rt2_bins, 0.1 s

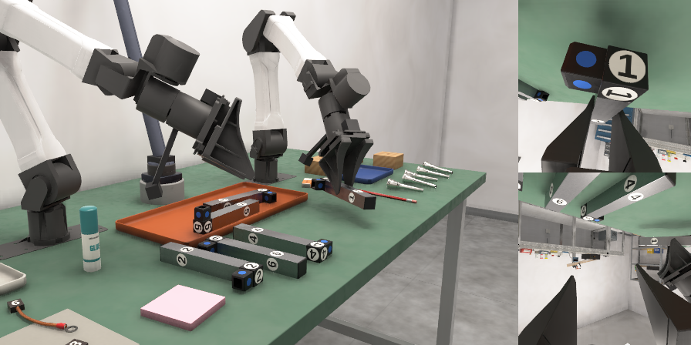R 358 -119 934, 64 62 -46, -75 62 -22, 75. L 367 178 853, 52 -34 -78, 46 88 -8, 24. Camera 868 -680 1103, -63 74 -22, 76 65 1

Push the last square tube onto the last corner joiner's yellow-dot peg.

0 123 116 127 127 144 104 0 130 131 122 133 126 129 206
